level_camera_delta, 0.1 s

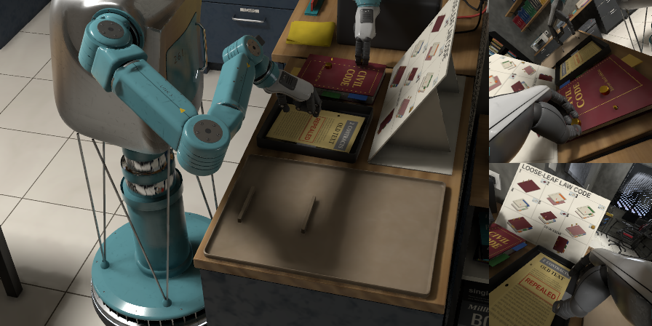R 76 1041 1470, 12 94 31, 93 0 -36, 37, tips 15 11 124, 15 82 126, 6 43 74. L 256 1096 1778, 0 100 1, 6 -1 100, 10, tips 15 -35 124, 23 -61 125, 6 -59 124. Base. Camera 1143, -3 63 78, 100 5 0

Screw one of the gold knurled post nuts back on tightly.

R500500500500500500499t500500500i500501500m500500500 L500500499499556501490t501489497i499507498m500505498 B500500500
